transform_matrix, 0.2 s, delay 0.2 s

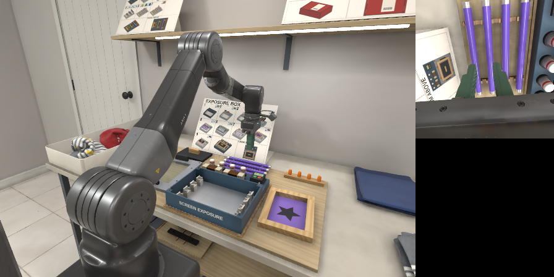R 727 -45 920, -1 0 -100, -100 0 1, 24. Base. Camera -158 -326 1286, 82 46 -34, 49 -87 0
matrix: -0.004 -1.000 -0.006 0.727 -1.000 0.004 -0.002 -0.045 0.002 0.006 -1.000 0.920; gripper: 0.024
base: 0.000 0.000 0.000

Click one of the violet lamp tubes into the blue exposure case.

matrix: -0.003 -1.000 -0.001 0.749 -1.000 0.003 0.001 -0.032 -0.001 0.001 -1.000 0.920
base: 0.000 0.000 -0.001
